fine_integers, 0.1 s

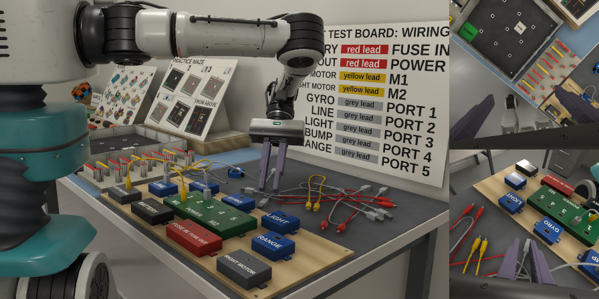R 193 -508 46, -62 16 -77, 25 97 0, 21. L 439 -43 330, 0 0 -100, 0 -100 0, 128. Base. Camera -709 -447 364, 97 4 -25, 4 -100 0
19279,-50798,4597,-3104,-24276,-1125,2100,43886,-4278,33044,31410,27,9,12800,0,0,0

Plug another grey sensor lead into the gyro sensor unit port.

19263,-50624,4497,-3529,-24228,-1279,2700,43889,-4273,33014,31409,29,7,12800,-1,-1,-1
